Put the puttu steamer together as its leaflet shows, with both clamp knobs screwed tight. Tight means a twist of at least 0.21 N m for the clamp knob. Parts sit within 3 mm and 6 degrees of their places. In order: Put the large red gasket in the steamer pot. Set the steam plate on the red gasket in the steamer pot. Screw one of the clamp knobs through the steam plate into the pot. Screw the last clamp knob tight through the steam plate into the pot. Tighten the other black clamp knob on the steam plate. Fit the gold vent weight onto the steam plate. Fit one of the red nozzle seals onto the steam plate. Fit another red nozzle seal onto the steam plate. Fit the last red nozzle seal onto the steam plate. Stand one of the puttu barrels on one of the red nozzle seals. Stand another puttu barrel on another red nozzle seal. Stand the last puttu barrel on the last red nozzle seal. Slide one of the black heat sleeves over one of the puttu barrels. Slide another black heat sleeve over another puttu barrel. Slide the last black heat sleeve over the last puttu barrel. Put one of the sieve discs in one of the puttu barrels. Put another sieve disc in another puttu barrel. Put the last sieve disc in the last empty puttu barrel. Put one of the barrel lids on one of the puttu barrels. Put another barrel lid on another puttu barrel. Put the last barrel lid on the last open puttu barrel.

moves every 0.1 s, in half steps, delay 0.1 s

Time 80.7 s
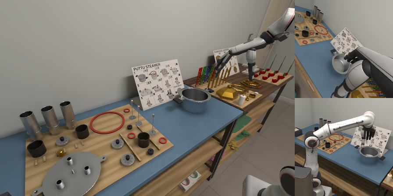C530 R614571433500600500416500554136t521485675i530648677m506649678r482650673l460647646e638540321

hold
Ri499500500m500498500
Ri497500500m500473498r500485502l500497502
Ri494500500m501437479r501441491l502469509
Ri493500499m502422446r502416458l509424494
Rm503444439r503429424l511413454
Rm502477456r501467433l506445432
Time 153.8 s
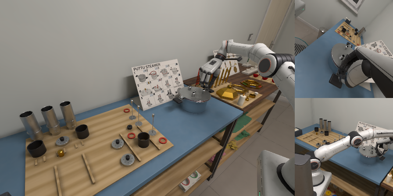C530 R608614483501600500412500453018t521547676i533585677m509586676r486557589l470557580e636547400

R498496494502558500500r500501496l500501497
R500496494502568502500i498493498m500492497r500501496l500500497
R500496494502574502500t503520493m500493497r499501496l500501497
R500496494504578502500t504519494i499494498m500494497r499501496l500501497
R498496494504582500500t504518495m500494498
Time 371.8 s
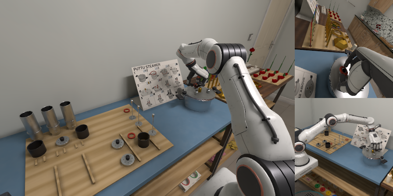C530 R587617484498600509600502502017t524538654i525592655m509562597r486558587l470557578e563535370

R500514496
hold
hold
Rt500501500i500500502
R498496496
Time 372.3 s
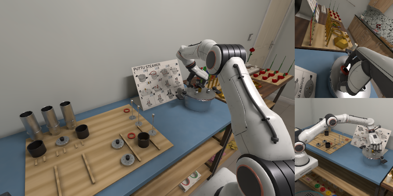C530 R587619484498600509600502501017t524539654i524593656m509562597r486558587l470557578e563536371

R498478496
R498460496i500498499
R498454498
R498462498
R500478498i500501500m500500504r500500503l500500502
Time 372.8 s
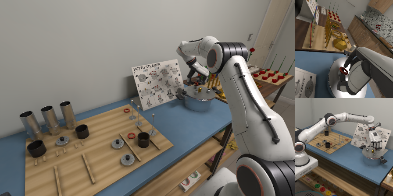C530 R586612484498600509600502502016t524540654i524592656m509562597r486558587l470557578e563534370

Rm500500506r500498504l501498504
Rm500500507r500499506
Rm500500503r500500503l501499504
R502498498m500500503r500500502
R510494498496500498500r500500502l500500502
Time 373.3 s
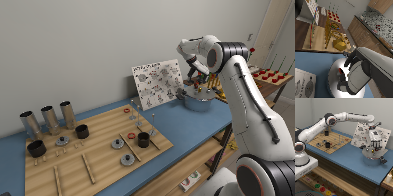C530 R586611484498600509600502501016t524540654i524593657m509562604r486557592l470555583e563534370

R520492500492500498500
R524494500490500498500
R524500500490500498500
R520502500492500498500
R516506500
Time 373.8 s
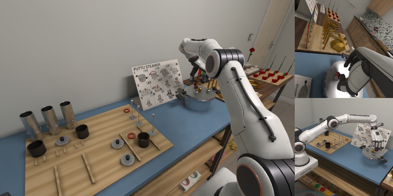C530 R592610484500600501600500501016t524540654i524593657m509561605r486557594l470555585e565540374

R510508498498500500500
R504506498
R498504498
R494500500
R492498500
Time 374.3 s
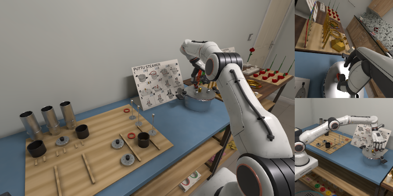C530 R594612484500600500600500501016t524540654i524593657m509561605r486557594l470555585e566543375

R492498500
R492498500
R492498502
R492498502
R494498500
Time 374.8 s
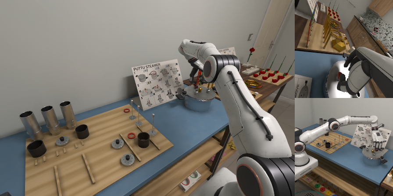C530 R591612486500600500600500501016t524540654i524593657m509561605r486557594l470555585e565546376

R494496500
R496494500
R496492498
R496492496
R494494494
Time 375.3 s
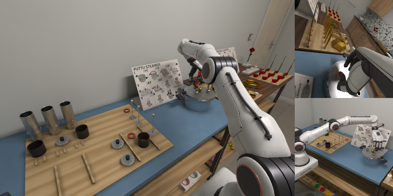C530 R590611486500600500600500501016t524540654i524593657m509561605r486557594l470555585e564548377

R492496494
R486496490
R482496486
R486496490
hold
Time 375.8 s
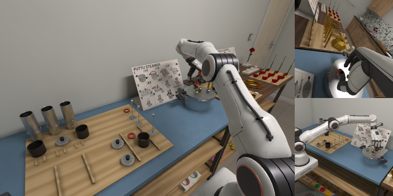C530 R587611484500600500600500501016t524540654i524593657m509561605r486557594l470555585e563544376

hold
hold
R508496496t500501500i500498499
R514496498t500504499i500496498m500500498r500501498l500501498
R516498500t500501500i500498500m500501500r500501500l500501500
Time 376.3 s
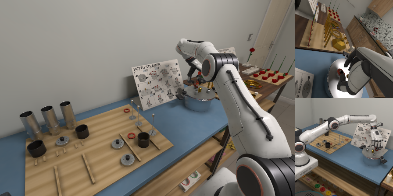C530 R588611484500600500600500501016t524540654i524593656m509561605r486557594l470555584e563544375

R512502500t500504499i500497499m500500498r500501498l500500498
R506504498t501506498i501494498m500500495r500500496l501501496
R500504496t500499501i500501501m500500501r500500501l500499501
R498502496l500500502
R496500498i499504502m500500503
